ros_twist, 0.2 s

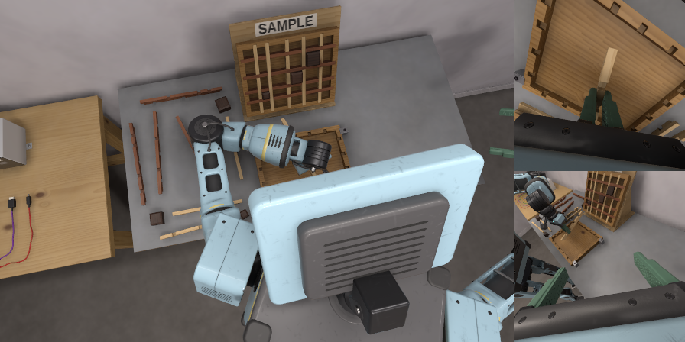R 531 -314 350, 5 82 -58, 100 -9 -3, 110. L 358 120 98, 14 0 -99, -73 68 -11, 11. Base. Camera 59 201 1113, 21 7 -98, 32 -95 0

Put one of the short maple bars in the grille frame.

right_twist: {linear: {x: 0.000, y: 0.000, z: 0.000}, angular: {x: 0.00, y: 0.00, z: 0.00}}
right_gripper: {position: 0.110}
left_twist: {linear: {x: -0.126, y: -0.049, z: -0.049}, angular: {x: 0.00, y: -0.10, z: -0.86}}
left_gripper: {position: 0.000}
cmd_vel: {linear: {x: 0.000, y: 0.000}, angular: {z: 0.00}}
